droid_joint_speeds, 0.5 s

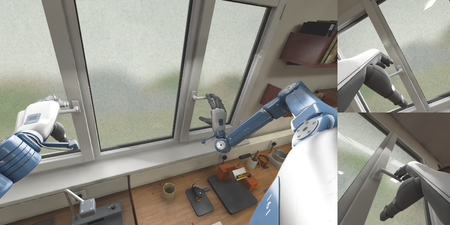R joints 19 88 -76 114 -59 -112 145, 522 -722 1481, 78 -63 -6, -5 -16 99, 136, tips 21 -16 175, 30 151 176, 7 154 177, -18 153 172, -40 147 146. L joints 78 42 -83 105 -157 22 -111, 845 -20 1592, 44 -53 -73, -62 40 -67, 136, tips 21 15 175, 30 -149 177, 6 -149 178, -18 -150 173, -40 -147 146. Torso joints 852. Camera 274 216 1984, 41 -75 -52, -84 -53 9

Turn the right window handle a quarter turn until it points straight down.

[0.04, -0.27, 0.09, -0.14, 0.18, -0.08, 0.20, 0.02, 0.000, 0.000, 0.000, -0.001, -0.006, 0.002, -0.002, -0.009, 0.001, 0.001, -0.004, 0.002, 0.000, 0.000, 0.000, -0.67, -0.28, 0.67, -0.39, -0.20, -0.46, -0.46, 0.00, 0.000, 0.000, 0.000, 0.000, 0.000, 0.000, 0.000, 0.000, 0.000, 0.000, 0.000, 0.000, 0.000, 0.000, 0.000, -0.001]
